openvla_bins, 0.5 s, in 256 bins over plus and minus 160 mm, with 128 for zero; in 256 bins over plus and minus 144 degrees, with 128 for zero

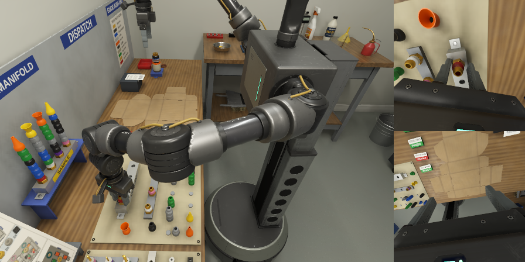R -222 -410 984, -2 76 65, -4 -65 76, 110. L -264 238 762, -3 76 65, -91 -28 29, 36. Base. Camera 726, 2 -76 -65

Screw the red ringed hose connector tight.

128 128 128 128 128 128 255 128 128 128 128 133 132 41 128 128 128
